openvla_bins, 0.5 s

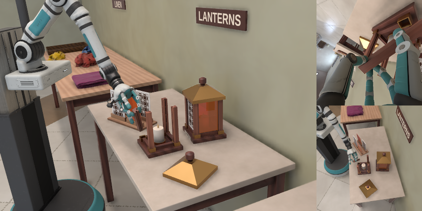R -102 26 1442, 55 76 -33, 83 -50 23, 17, tips 0 -19 147, 90 -29 145, 9 13 146, -8 13 145, -89 -29 145. Base. Camera 730, -7 -93 -36

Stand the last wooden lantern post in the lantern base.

131 93 141 57 142 136 4 129 128 128 128 128 128 129 128 129 127 128 129 128 128 128 128 128 128
